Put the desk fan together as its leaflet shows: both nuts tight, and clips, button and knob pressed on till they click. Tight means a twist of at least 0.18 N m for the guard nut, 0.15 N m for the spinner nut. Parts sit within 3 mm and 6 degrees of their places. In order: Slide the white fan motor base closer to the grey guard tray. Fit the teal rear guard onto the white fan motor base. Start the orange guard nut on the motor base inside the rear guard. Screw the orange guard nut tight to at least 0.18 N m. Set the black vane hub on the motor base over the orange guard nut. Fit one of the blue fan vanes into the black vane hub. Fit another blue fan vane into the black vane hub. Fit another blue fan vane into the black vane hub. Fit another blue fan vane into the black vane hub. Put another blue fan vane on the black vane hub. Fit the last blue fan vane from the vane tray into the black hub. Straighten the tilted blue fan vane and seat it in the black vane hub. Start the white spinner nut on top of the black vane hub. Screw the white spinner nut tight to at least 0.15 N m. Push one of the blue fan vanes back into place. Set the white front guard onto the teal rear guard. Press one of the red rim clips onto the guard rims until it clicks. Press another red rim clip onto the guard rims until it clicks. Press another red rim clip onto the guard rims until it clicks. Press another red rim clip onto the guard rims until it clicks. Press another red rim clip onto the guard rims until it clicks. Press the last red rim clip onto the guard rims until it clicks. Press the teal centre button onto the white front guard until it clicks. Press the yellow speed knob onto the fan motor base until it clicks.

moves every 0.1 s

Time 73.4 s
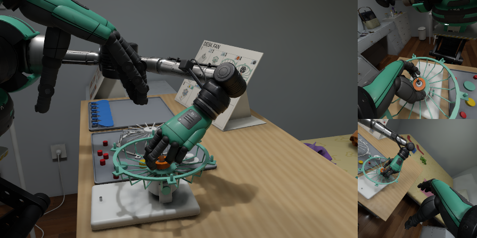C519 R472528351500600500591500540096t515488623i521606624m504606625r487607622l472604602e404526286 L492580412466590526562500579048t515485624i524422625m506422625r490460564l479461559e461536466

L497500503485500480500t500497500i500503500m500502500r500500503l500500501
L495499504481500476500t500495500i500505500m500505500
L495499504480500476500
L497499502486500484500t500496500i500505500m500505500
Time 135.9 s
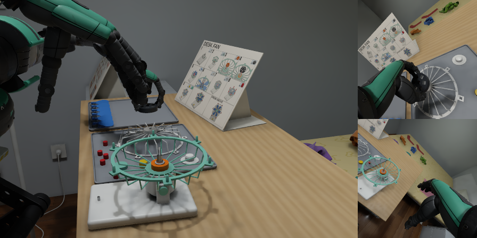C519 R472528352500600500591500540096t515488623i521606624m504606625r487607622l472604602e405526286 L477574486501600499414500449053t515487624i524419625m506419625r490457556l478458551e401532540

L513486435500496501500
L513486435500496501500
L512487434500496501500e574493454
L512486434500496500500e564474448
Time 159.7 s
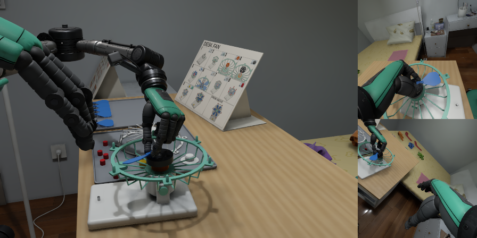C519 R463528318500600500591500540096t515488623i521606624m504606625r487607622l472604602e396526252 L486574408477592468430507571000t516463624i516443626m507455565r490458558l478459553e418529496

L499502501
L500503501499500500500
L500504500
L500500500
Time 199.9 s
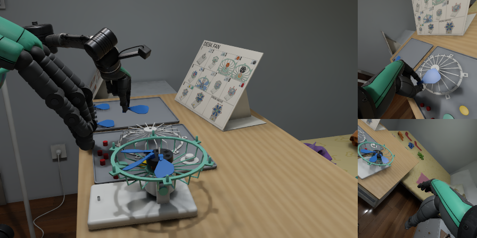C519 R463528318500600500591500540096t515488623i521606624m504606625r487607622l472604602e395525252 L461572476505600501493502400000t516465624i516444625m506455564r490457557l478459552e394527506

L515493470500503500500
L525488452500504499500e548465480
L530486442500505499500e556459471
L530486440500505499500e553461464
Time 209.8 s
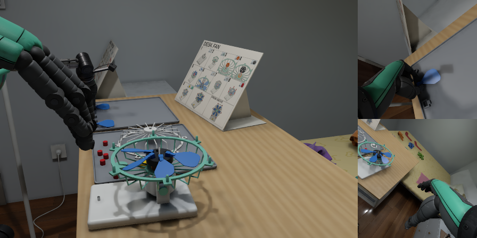C519 R463528318500600500591500540096t515488623i521606624m504606625r487607622l472604602e395526252 L410603577502600500528499404006t515469624i515438626m507457574r490460566l479461560e350546499

Lt500496501i501506500
Lt500496500i501506500
Lt500494500i501506500
Lt500498499i500503499
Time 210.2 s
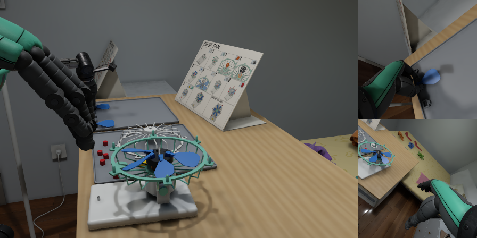C519 R463528318500600500591500540096t515488623i521606624m504606625r487607622l472604602e395526252 L410603577502600500527500404002t515466625i516442626m507457574r490460566l479461560e350546499

Lt500494498i501506498m500500499r500500499l500500499
Lt500492497i501508497m500500497r500500497l501500497
hold
Li501507498m500500497r500500497
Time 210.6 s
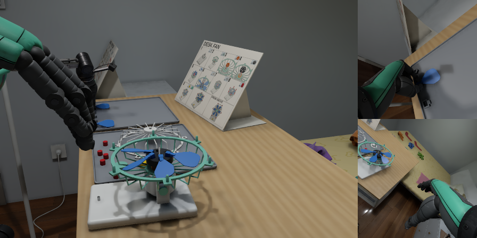C519 R463528318500600500591500540096t515488623i521606624m504606625r487607622l472604602e395526252 L410603577502600500528500404000t515464624i516444626m507457572r490460564l479461557e350546499

Lt501496499i501505498m500500497r500500497l500500498
Lm500500497
Lr500499498l500499498
L500497500
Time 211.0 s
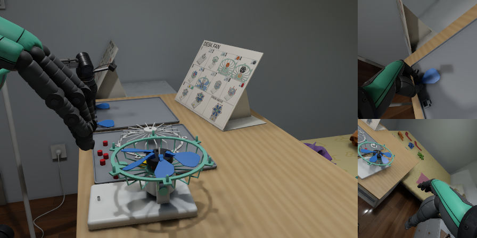C519 R463528318500600500591500540096t515488623i521606624m504606625r487607622l472604602e395526252 L410603577502600500528500404000t515465624i516444625m507457569r490460561l479461555e350546499

L500494499
L502488494500504500500
L506482487500511500500
L514482471500524499500
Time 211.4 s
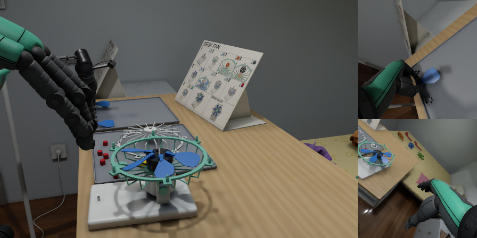C519 R463528318500600500591500540096t515488623i521606624m504606625r487607622l472604602e395526252 L411598574502600500521500402000t515465624i516444625m507457569r490459561l479460554e347545498

L522486456500537499500e471504482
L526488448500544499500e470505480
L528487445500547499500e475503482
Re498498499 L529487444500547498500t500494499m500499499e480499485
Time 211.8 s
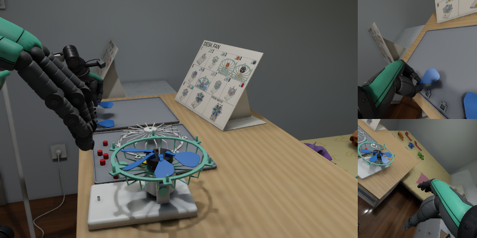C519 R463528318500600500591500540096t515488623i521606624m504606625r487607622l472604602e395526252 L421593554503600500464501407000t515465624i516444625m507457569r490459561l479460554e336547491

Re498499499 L529488444499547498500t500493498i501506498m500499498r500499499e486498489
Re500501499 L528489444499548499500t500492498i501507498r500499498l500499499e493499494
L529487444499548498500m500500498l500499498e500500499
Re502502500 L529487444498548498500m500500498r499499498e507503505
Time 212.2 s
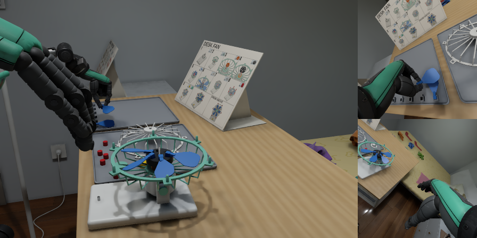C519 R463528318499600500591500540096t515488623i521606624m504606625r487607622l472604602e395525252 L433587531503600498414502450000t515464624i516444625m507456567r490458559l478459553e332546488

L529487444498547498500e514504511
L529488445498547499500t501493498e523504517
L530486444498548499500e529501521
L529488444498548499500e538499524
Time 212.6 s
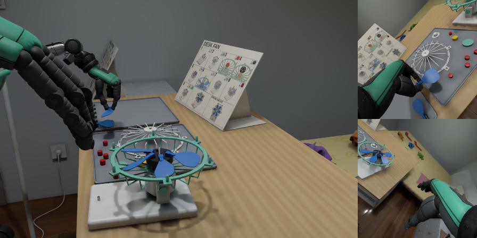C519 R462528318500600500591500540096t515488623i521606624m504606625r487607622l472604602e395526252 L444582507502600495401503515000t515464624i516444626m507456565r490457558l478459553e340547494

L529487444498548499500e542494525
L529487444498548500500e551488526
L529487444498547500500e559484524
L530487445498547500500
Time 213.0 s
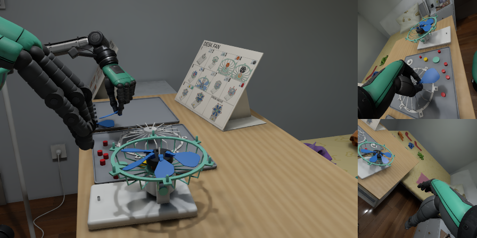C519 R462528318500600500591500540096t515488623i521606624m504606625r487607622l472604602e395526252 L455577484499600493432504573000t515464624i516444626m507456565r490457558l478459553e361543504

L530487445499547500500
L529487444499547500500
L529487444499547501500
L529488444499547501500
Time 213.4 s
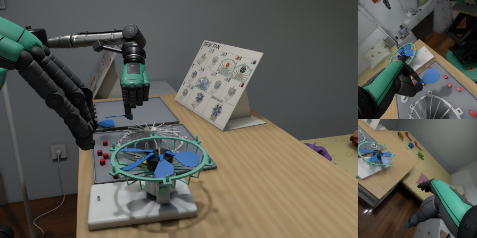C519 R463528318500600500591500540096t515488623i521606624m504606625r487607622l472604602e395526252 L467571461494600495494505600000t515464624i516444626m507456565r490457558l478459553e392529506

L529488443499546501500e583468471
L528488443499546500500e580472459
L528487444500546500500e576477447
L528488444500547500500e572487436
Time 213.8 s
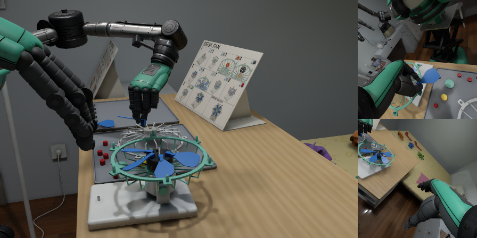C519 R463528318500600500591500540096t515488623i521606624m504606625r487607622l472604602e395526252 L477567441492600499550505587000t515464624i516444626m507456565r490457558l478459553e425517489

L528489444500546500500e562491428
L522499453500544500500e548499431
L515510466501539500500e532505443
L507517483501526500500e517507466
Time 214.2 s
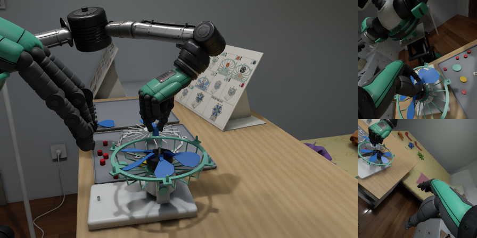C519 R463528317500600500591500540096t515488623i521606624m504606625r487607622l472604602e395526252 L488566419493600505594505533000t515464624i516444626m507456565r490457558l478459553e445516461

L502519495501513499500e508507486
L500513501e502504498
L500505501500501499500t501495499i501505499
Li501504499m500500501r500501501l500500501
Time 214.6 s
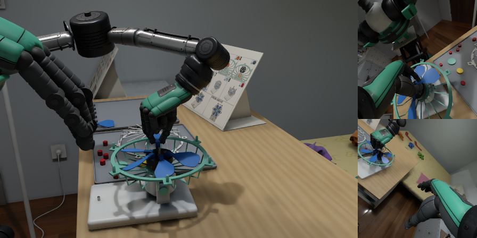C519 R463528318500600500591500540096t515488623i521606624m504606625r487607622l472604602e395526252 L488571418494600507598505522000t515464624i516444626m507456565r490457558l478459553e447518458

Lm500500502l501501501
Lr500501502l501501502
L500500500498501499500
L500501500497501498500
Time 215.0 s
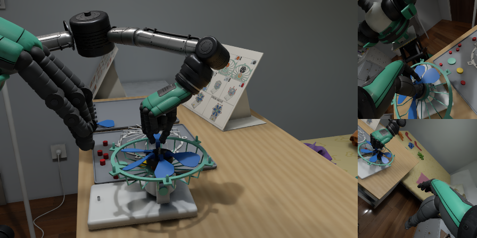C519 R463528317500600500591500540096t515488623i521606624m504606625r487607622l472604602e395526252 L489571417495600506598504521000t515464625i517443626m507456567r490459560l479460554e447518458

L499503500498501498500
L499504501
L500504500
L500503500
